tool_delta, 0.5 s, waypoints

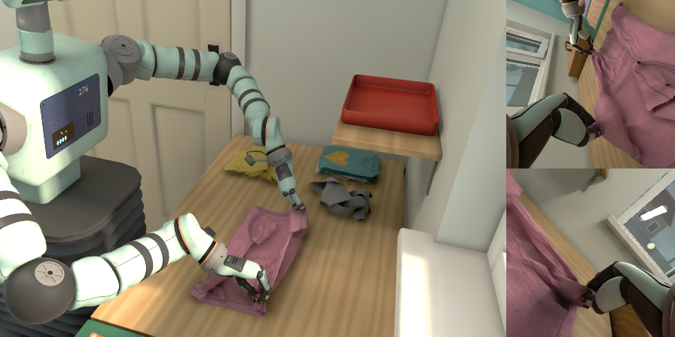R 27 679 611, 34 93 -11, 89 -36 -28, 0, tips 13 37 102, 17 48 105, 4 45 104. L 128 627 861, 48 87 4, -9 0 100, 1, tips 12 -34 103, 13 -48 105, 4 -47 105. Base. Camera 723, 1 52 86, 100 -2 0

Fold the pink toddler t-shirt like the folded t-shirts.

R500486500485500500500t503517492i500485494m500496498 L546518494501489502499t504479490i503515494m500507497 B500500500
